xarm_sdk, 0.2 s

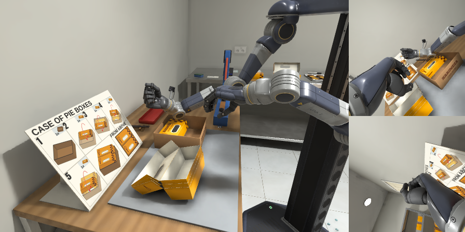R 662 -311 298, 29 64 71, 90 -43 2, 0, tips 35 65 102, 20 42 64, 6 40 64, -10 37 59, -22 37 55. L 513 -63 249, 20 -46 -87, -35 79 -50, 22, tips 15 -28 124, 21 -65 125, 4 -65 125, -13 -66 122, -27 -68 109. Base. Camera 918 469 514, -39 -84 -39, -90 43 -2
right.set_servo_cartesian([661.9, -311.4, 297.7, 1.4, -45.0, -116.3])
right.set_gripper_position(0)
right.move_thumb(34.9, 65.1, 101.8)
right.move_index(20.3, 41.9, 63.7)
right.move_middle(5.6, 40.0, 63.8)
right.move_ring(-10.1, 37.4, 58.5)
right.move_little(-21.7, 37.4, 54.6)
left.set_servo_cartesian([512.9, -62.6, 249.4, -150.1, 0.1, -156.4])
left.set_gripper_position(195)
left.move_thumb(15.1, -28.4, 123.9)
left.move_index(20.8, -65.4, 125.3)
left.move_middle(4.5, -65.5, 124.9)
left.move_ring(-12.5, -65.7, 121.6)
left.move_little(-27.2, -67.7, 109.4)
base.move(0.0, 0.0, 0.0)

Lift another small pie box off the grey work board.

right.set_servo_cartesian([655.6, -317.8, 299.9, -2.4, -47.9, -113.5])
right.move_thumb(35.2, 65.4, 101.7)
right.move_index(20.3, 41.8, 63.6)
right.move_middle(5.6, 40.0, 63.7)
right.move_ring(-10.2, 37.5, 58.5)
right.move_little(-21.6, 37.5, 54.9)
left.set_servo_cartesian([523.5, -58.5, 242.2, -153.4, -0.7, -155.4])
left.set_gripper_position(193)
left.move_index(20.5, -64.9, 125.4)
left.move_middle(4.5, -65.6, 125.0)
left.move_ring(-12.6, -66.0, 121.9)
left.move_little(-27.1, -67.8, 109.4)
base.move(0.1, 0.0, 0.0)
